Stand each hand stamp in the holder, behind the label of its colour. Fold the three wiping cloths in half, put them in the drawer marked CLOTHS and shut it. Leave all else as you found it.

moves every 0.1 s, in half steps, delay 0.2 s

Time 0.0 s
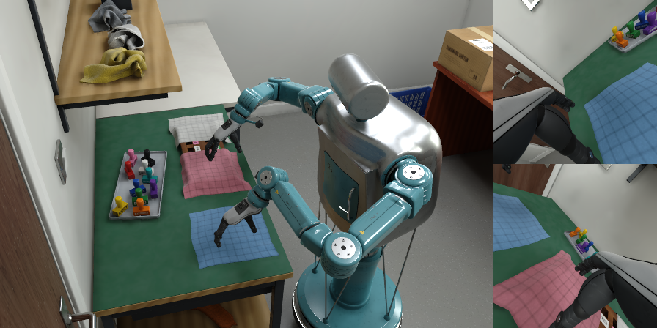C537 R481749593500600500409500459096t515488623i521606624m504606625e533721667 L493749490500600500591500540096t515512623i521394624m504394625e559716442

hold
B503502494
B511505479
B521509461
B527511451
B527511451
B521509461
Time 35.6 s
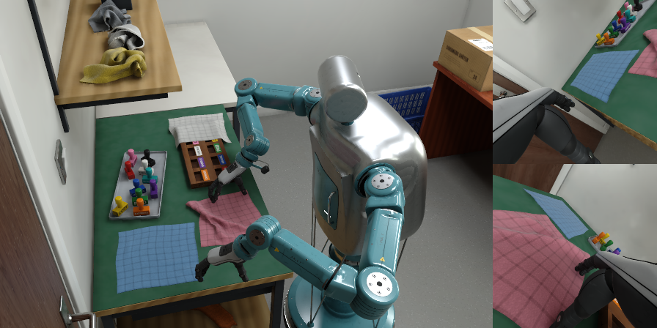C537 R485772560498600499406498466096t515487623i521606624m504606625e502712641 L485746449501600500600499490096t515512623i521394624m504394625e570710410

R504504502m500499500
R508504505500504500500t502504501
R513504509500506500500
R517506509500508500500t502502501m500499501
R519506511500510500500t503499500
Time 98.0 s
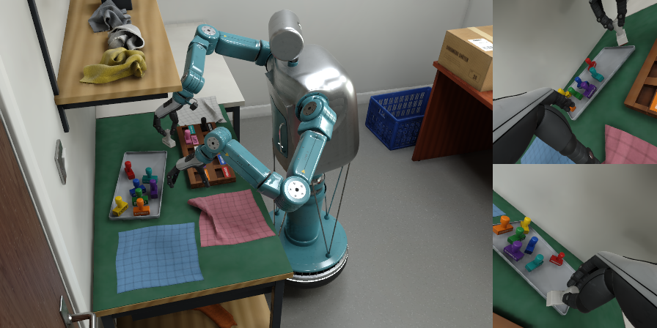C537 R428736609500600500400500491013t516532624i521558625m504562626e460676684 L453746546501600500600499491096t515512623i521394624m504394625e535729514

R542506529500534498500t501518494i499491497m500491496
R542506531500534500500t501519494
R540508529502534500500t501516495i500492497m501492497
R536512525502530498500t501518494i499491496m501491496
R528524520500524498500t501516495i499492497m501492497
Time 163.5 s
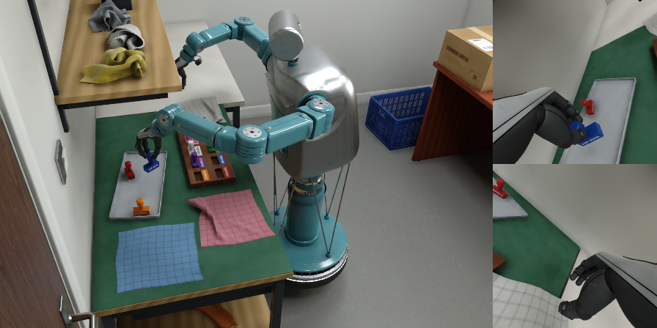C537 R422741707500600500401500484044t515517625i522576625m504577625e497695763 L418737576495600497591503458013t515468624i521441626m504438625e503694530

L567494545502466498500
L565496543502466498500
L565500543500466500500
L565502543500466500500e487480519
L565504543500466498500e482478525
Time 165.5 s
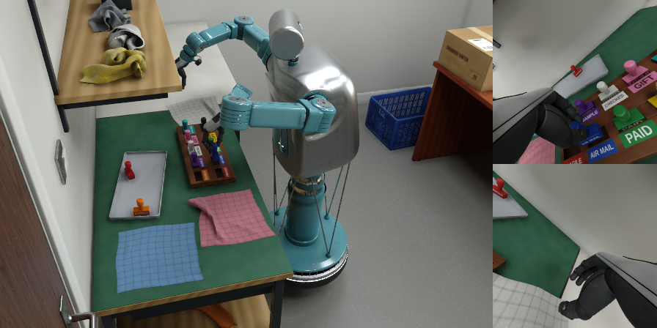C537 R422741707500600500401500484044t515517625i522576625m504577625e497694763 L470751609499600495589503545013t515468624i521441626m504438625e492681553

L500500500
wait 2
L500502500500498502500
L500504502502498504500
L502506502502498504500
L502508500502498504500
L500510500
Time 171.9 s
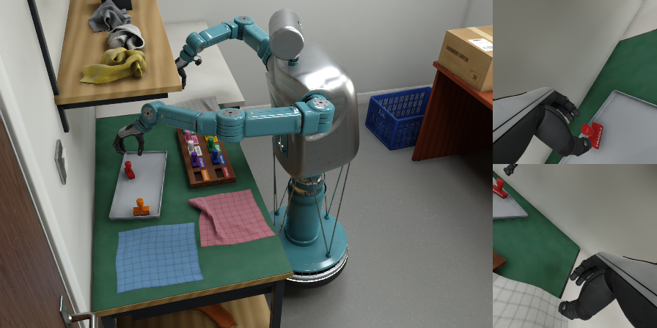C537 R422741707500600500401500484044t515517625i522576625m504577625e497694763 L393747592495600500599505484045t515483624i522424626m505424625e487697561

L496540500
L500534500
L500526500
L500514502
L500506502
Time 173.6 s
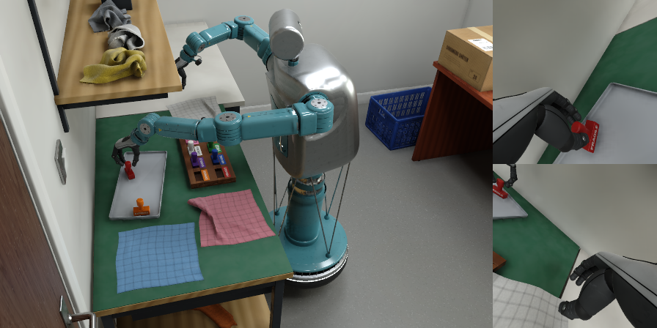C537 R422741707500600500401500484044t515517625i522576625m504577625e497694763 L390759592494600500598506481025t515474625i521435626m505433626e486705568

Lt500495500i500507500m500506500
Lt500496499i500503499m500502499
Lt501488497i500507497m500504498
Lt502481494i499511495m500505497
Lt502479493i499512495m500507497
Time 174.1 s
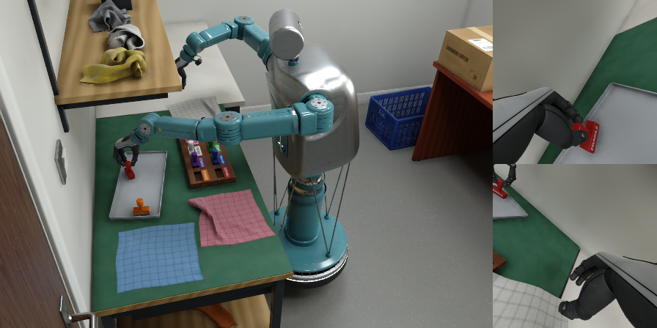C537 R422741707500600500401500484044t515517625i522576625m504577625e497694763 L390758592494600500598506481016t515471625i521442626m505439626e486705568

Lt502479493i499513495m500508497
Lt501483494i499511496
Lt501486496i499509497m500506498
hold
hold
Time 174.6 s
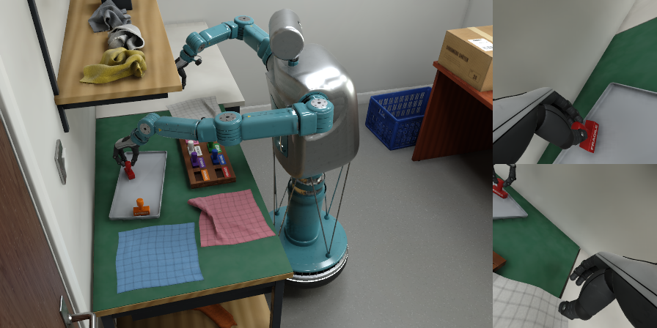C537 R422741707500600500401500484044t515517625i522576625m504577625e497694763 L390759592494600500598506481013t516469624i521442625m504439626e486705568

hold
L500496500
L500484500
L500470498
L500456500
L500444500e500464496
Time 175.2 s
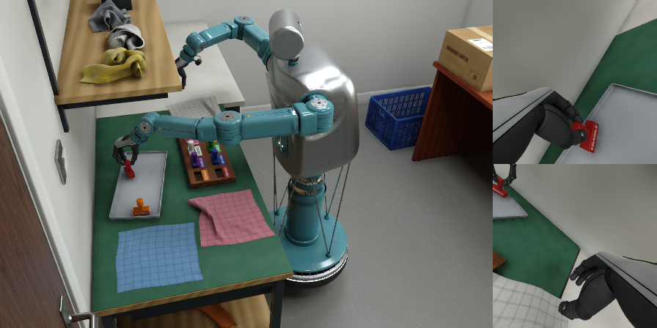C537 R422741707500600500401500484044t515517625i522576625m504577625e497694763 L390756592494600500598506481014t516469625i521442625m504439626e486704568

L502436500
L510438499
L526450498500502500500
L544462499500504498500t500485496
L564476497500506498500t500484495m501507497
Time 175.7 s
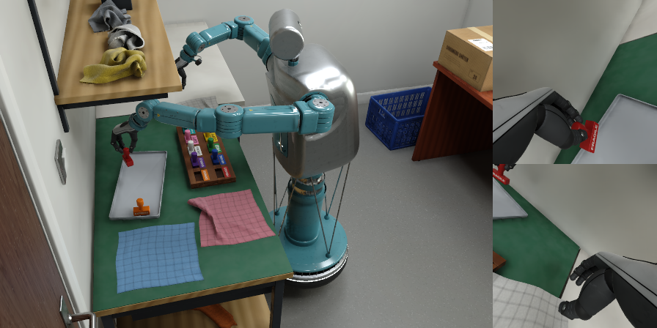C537 R422741707500600500401500484044t515517625i522576625m504577625e497694763 L392742592494600500598506481014t516469625i521442625m504439626e486696565

L580486498502508500500t500482494i499511496e539468409
L590492497502508500500t501480493i499512495m501508496
L592494497500508498500i499513495
L592496497500508498500t501480493
L590496497500508498500m500508497
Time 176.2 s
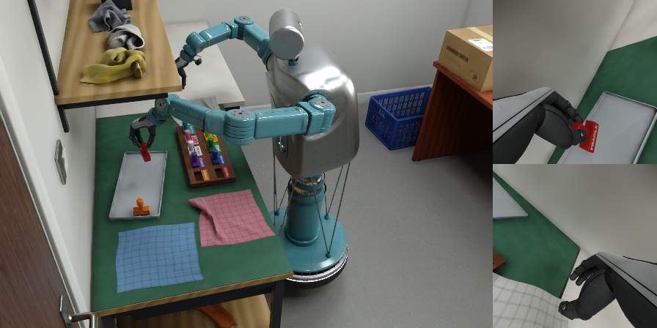C537 R422741707500600500401500484044t515517625i522576625m504577625e497694763 L411736591494600501597506475013t515469624i521443625m504439625e495688544

L590496497502508498500e546482446
L590496497502508498500e547486450
L590500499500508498500e547494452
L590502499500508498500e545496459
L590506497500508498500
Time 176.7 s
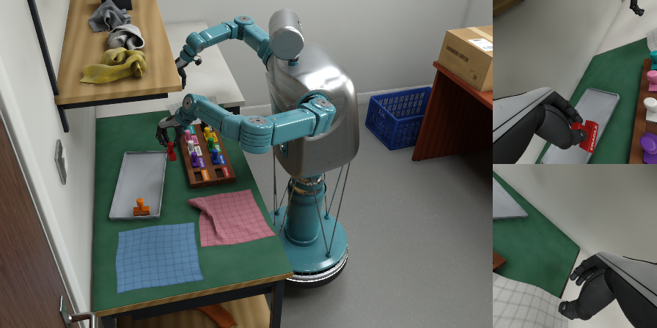C537 R422741707500600500401500484044t515517625i522576625m504577625e497694763 L435735591494600501595506469013t515469624i520443625m504439625e507684528

L590506497500508500500
L590508497500508498500t501483494i500510496
L590506497500508498500t501481494i500512496
L586508498500508498500t502480493
L578512498500506500500e540506477
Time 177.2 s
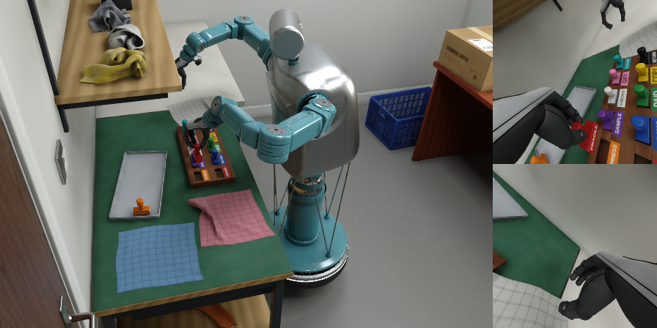C537 R422741707500600500401500484044t515517625i522576625m504577625e497694763 L459737590495600502592506462013t515469624i521443625m504439625e519685517

L560522500500504498500e529508482
L540532499500504498500e517516489
L522542500t501483495i499509497e506520494
L510544501t501486496i499507497m500507497
L502540500
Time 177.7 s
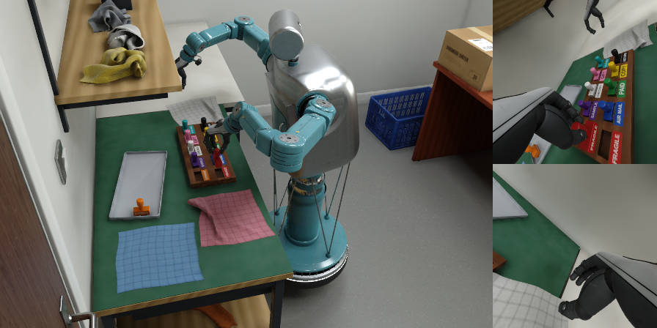C537 R422741707500600500401500484044t515517625i522576625m504577625e497695763 L475743590495600502590505458012t515468624i522444625m504438626e529688512

L498530500
L500516500m501507497
L500506500
hold
hold
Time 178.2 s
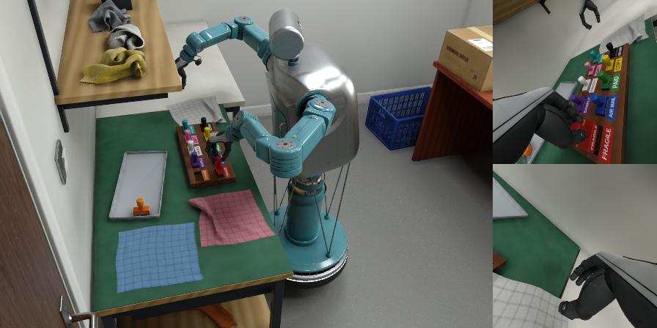C537 R422741707500600500401500484044t515517625i522576625m504577625e497694763 L476750590495600502590505458013t515469624i522443625m504439626e528692511

hold
L500500500500502500500
L500504500500504500500
L502506500500504500500
L502508502500506500500
L500510502
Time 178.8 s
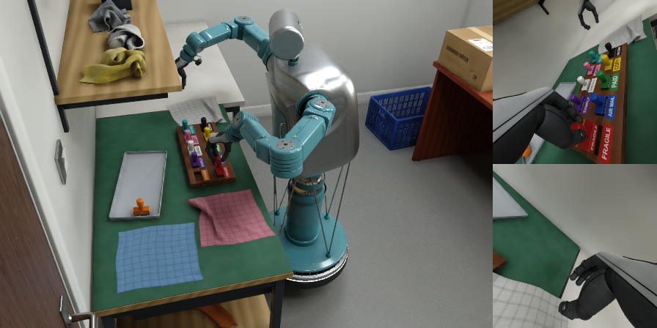C537 R422741707500600500401500484044t515517625i522576625m504577625e497694763 L476751590495600502590505456013t515469624i522443625m504439626e528693511

L500512500
L500512500
L500512500
L500512500
L500510500
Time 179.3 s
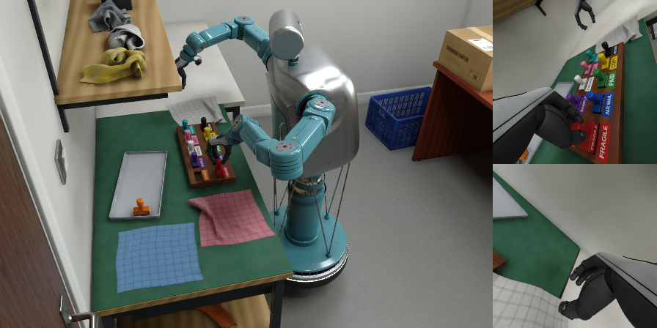C537 R422741707500600500401500484044t515517625i522576625m504577625e497694763 L476754590495600502589505454013t515469624i522443625m504439626e528694511

L500510500
L500510500
L500510500
L500508500
L500500500t502484495i499508497m501508497
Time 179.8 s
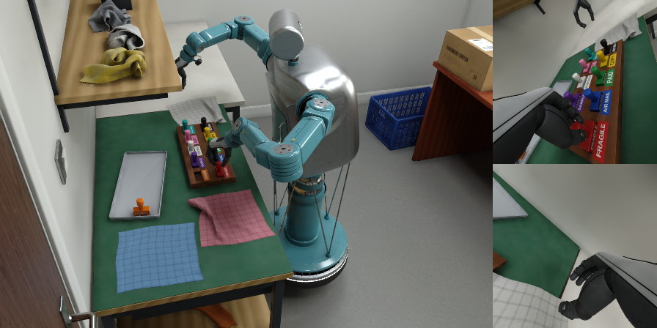C537 R422741707500600500401500484044t515517625i522576625m504577625e497694763 L476757590495600502589505454013t515469624i522443625m504439626e528696511

Lt502482494i499509497
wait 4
Lt502484495i499508497m500508497
Lt501493498i499504499m500504499
Lt500501500i500499500m500499500
Lt500501500
Lt500501500i500498500m500498500
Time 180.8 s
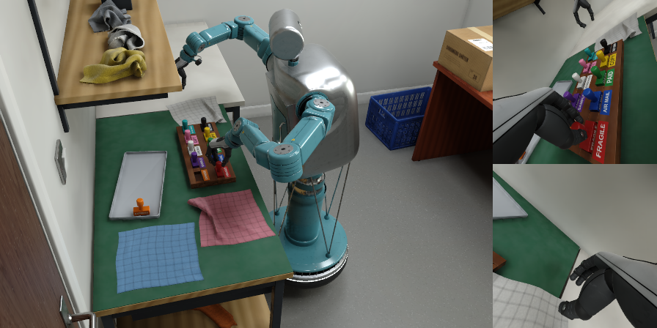C537 R422741707500600500401500484044t515517625i522576625m504577625e497694763 L476757590495600502589505454014t515469624i522443626m504438626e528696511

Lt500502500i500498500m500498500
Lt500504500i500496500m500496500
Lt500509500i500487500m500491500
Lt500512500i500484500m500488500
Lt500508500
hold
Li499498500m500499499
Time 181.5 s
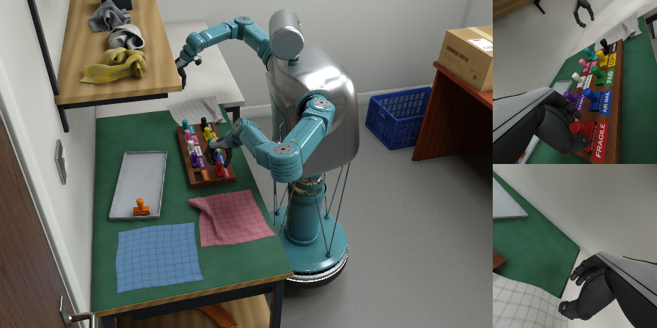C537 R422741707500600500401500484044t515517625i522576625m504577625e497694763 L476757590495600502589505454039t515480625i522427626m504426626e528696511

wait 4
L500498500
L500496500
L500488500
L500478500
L498464498
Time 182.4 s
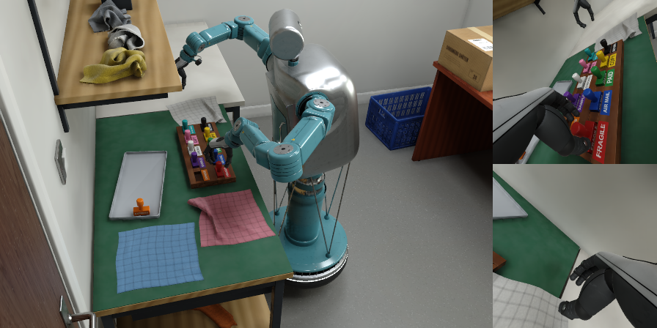C537 R422741707500600500401500484044t515517625i522576625m504577625e497694763 L476756590495600502589505454044t515482624i521424626m504424625e528696511

L494458494500498500500
L481462485500490500500
L468472476500484498500
L453482465500476498500
L441492456500470498500
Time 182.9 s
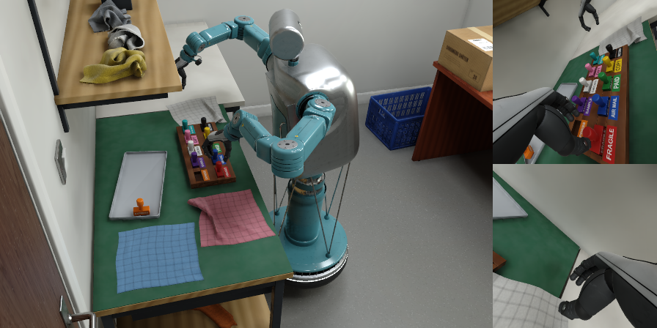C537 R422741707500600500401500484044t515517625i522576625m504577625e497694763 L474748589495600502590505457044t515482624i521424626m504424625e529692511

L434498453500468500500e488494507
L434502451500468500500e485494509
L434502451500466500500e483494509
L434502451500466498500
L432498451500466500500
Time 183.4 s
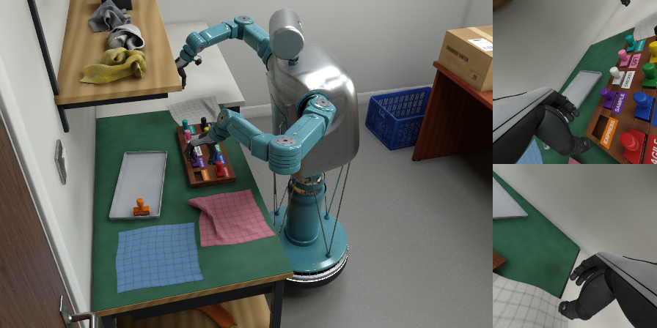C537 R422741707500600500401500484044t515517625i522576625m504577625e497694763 L459746577496600501598504481044t515482624i521424626m504424625e527690512

L434500451500466500500
L432500449498468500500
L434502449498468498500
L434502451500466500500
L434500451500466500500e464496527
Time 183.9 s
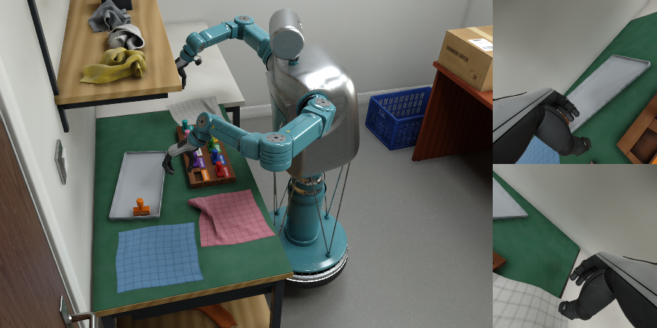C537 R422741707500600500401500484044t515517625i522576625m504577625e497694763 L441746564498600500599502512044t515482624i521424626m504424625e520690516

L432500451500466500500e462494531
L432500451500466500500
L434500453498468500500
L438502452498468500500
L445508458500472500500
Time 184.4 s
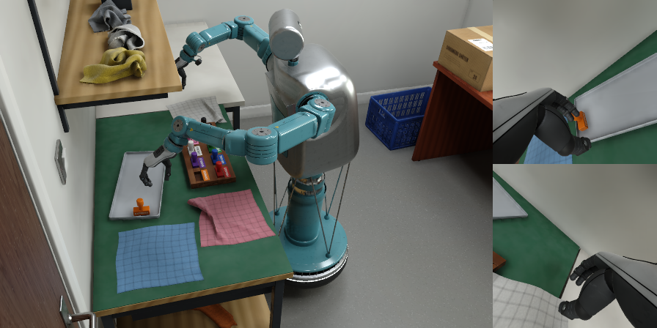C537 R422741707500600500401500484044t515517625i522576625m504577625e497694763 L424746551499600500591501542044t515482624i521424626m504424625e510690524

L453516465500476500500
L468526478500484500500
L483532487498492500500
L494538494
L498540498e496512504
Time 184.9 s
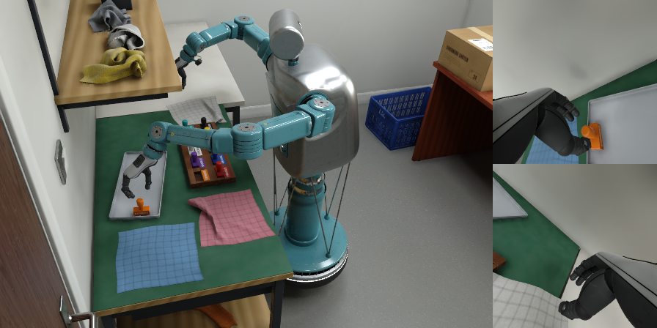C537 R422741707500600500401500484044t515517625i522576625m504577625e497694763 L410749541500600501579500562044t515482624i521424626m504424625e500694534

L500534502
L500522500
L500514500
hold
hold
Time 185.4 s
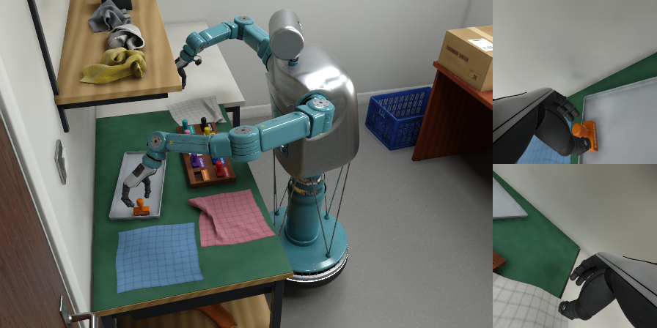C537 R422741707500600500401500484044t515517625i522576625m504577625e497694763 L410758540500600500578500563044t515482624i521424626m504424625e499697535

hold
Lt500494500i500506500m500505500
hold
Li500506500
Lt500495500i500506500m500505500
Lt500496500i500506500
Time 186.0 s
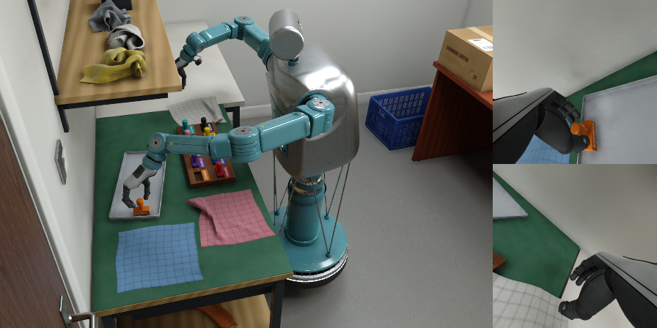C537 R422741707500600500401500484044t515517625i522576625m504577625e497694763 L410759540500600500578500563034t515478625i521429626m504428625e499698535

Lt500496500i500506500m500505500
Lt500495500i500506500m500505500
Lt500495500i500506500m500505500
Lt500495500i500506500m500505500
Lt500495500i500507500m500505500
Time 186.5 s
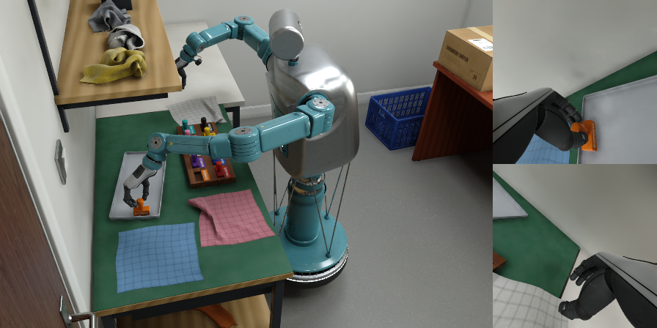C537 R422741707500600500401500484044t515517625i522576625m504577625e497694763 L410759540500600500578500563021t515472625i521438626m504435625e499698535

Lt500500499i500507500m500499500
Lt500494498i500504498m500501499
Lt501486496i500507496m500503498
Lt502484495i500507496m500505498
Lt501487496i500505498
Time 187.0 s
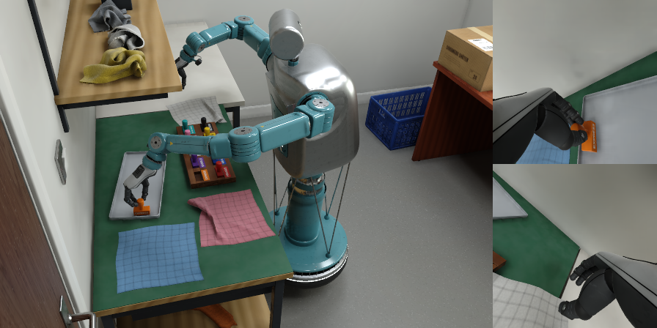C537 R422741707500600500401500484044t515517625i522576625m504577625e497694763 L410758540500600500578500563013t515469624i521445626m504437625e499698535

Lm500507498
hold
Lm501508497
hold
hold
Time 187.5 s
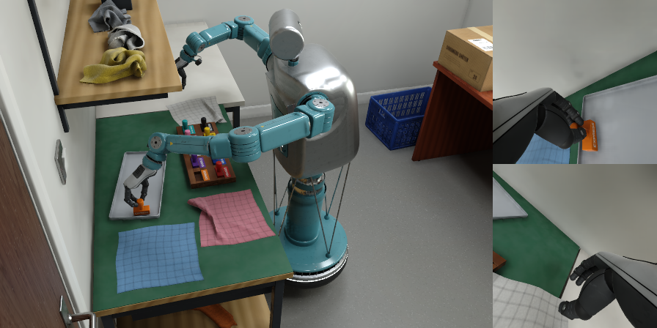C537 R422741707500600500401500484044t515517625i522576625m504577625e497694763 L410758540500600500578500563009t516465623i521447624m503436626e499698535

L500498500
L500490500
L500476500
L502462502
L504450504500502500500
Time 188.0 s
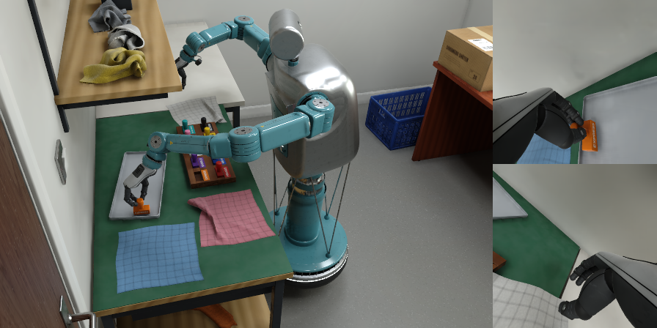C537 R422741707500600500401500484044t515517625i522576625m504577625e497694763 L410757540500600500578500563009t516466623i521447624m504437625e499697535

L509452509500510500500
L517460517500518500500
L528476524500524500500
L534486532502530500500
L537492535502534500500e530490468
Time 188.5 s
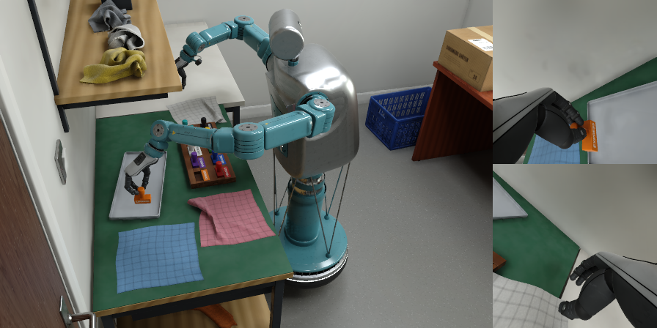C537 R422741707500600500401500484044t515517625i522576625m504577625e497694763 L412746543500600499583501555009t516466623i521447624m504437625e502692532

L539494537500534500500e528488472
L539494537500534500500
L539496537500534498500
L539496537500536498500t500489497i499503499m500509496
L539494537502536500500
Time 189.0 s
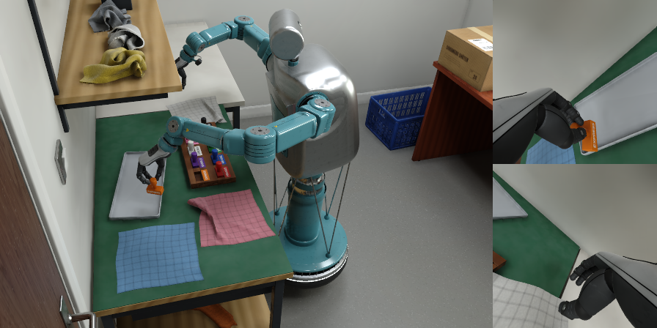C537 R422741707500600500401500484044t515517625i522576625m504577625e497694763 L422744552499600499596501528009t516466623i521447624m504437625e510690524

L539494535502534500500
L539496535500534500500
L539500537500536498500
L539502537500536498500
L539502537502534500500e517498489
